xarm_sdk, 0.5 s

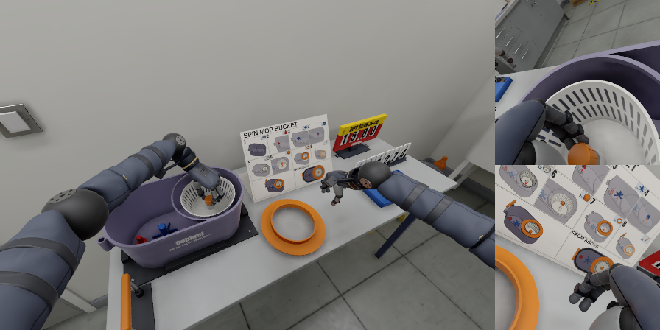R 579 -351 125, 0 0 -100, 100 5 0, 43, tips 15 17 124, 24 76 126, 6 75 125, -10 40 65, -21 39 59. L 609 75 124, 0 -1 -100, 46 89 -1, 25, tips 15 -26 124, 24 -65 126, 6 -66 125, -10 -43 56, -22 -42 51. Base. Camera 134 -9 674, 76 -8 -65, -11 -99 0
right.set_servo_cartesian([578.6, -350.9, 125.1, -179.9, 0.0, 93.0])
right.set_gripper_position(384)
right.move_thumb(14.7, 17.3, 124.5)
right.move_index(23.9, 76.0, 125.7)
right.move_middle(6.0, 75.4, 125.4)
right.move_ring(-10.0, 39.9, 65.5)
right.move_little(-21.2, 38.8, 59.5)
left.set_servo_cartesian([609.0, 75.4, 124.0, -179.6, 0.1, 152.6])
left.set_gripper_position(224)
left.move_thumb(15.4, -25.5, 124.4)
left.move_index(24.1, -65.4, 125.6)
left.move_middle(6.2, -66.3, 124.8)
left.move_ring(-9.9, -42.8, 56.0)
left.move_little(-22.0, -42.0, 50.7)
base.move(0.0, 0.0, 0.0)

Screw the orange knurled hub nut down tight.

right.set_servo_cartesian([578.5, -351.1, 124.7, -179.9, 0.0, 93.0])
right.move_thumb(14.8, 17.8, 124.6)
right.move_index(23.9, 75.6, 125.9)
right.move_middle(6.0, 74.8, 125.4)
right.move_ring(-10.0, 39.7, 65.4)
right.move_little(-21.0, 38.9, 59.1)
left.set_servo_cartesian([609.2, 75.6, 124.5, -180.1, -0.1, 185.5])
left.set_gripper_position(328)
left.move_thumb(15.7, -19.2, 124.6)
left.move_index(24.3, -73.9, 125.7)
left.move_middle(6.2, -72.4, 124.8)
left.move_ring(-9.8, -41.1, 58.1)
left.move_little(-22.0, -41.0, 51.6)
